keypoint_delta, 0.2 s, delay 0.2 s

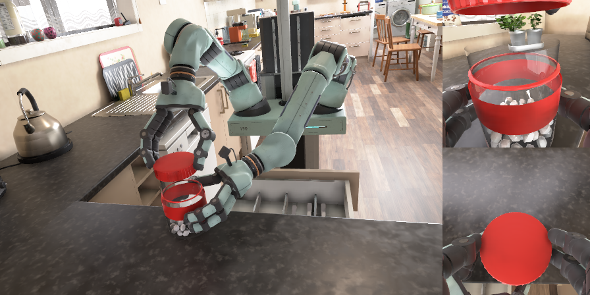R -142 295 611, -18 82 -55, -95 0 32, 86, tips 0 -55 176, 15 52 178, -15 54 178. L -141 419 605, -87 22 -45, -46 0 89, 89, tips 0 56 177, 15 -54 178, -15 -55 178. Camera 622, -6 41 91, 99 14 0

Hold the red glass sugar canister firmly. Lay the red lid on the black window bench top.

R489500504486501506514501499t500537492i500469494m500468495 L500504500507500487493501514t500463493i500530496m500531496
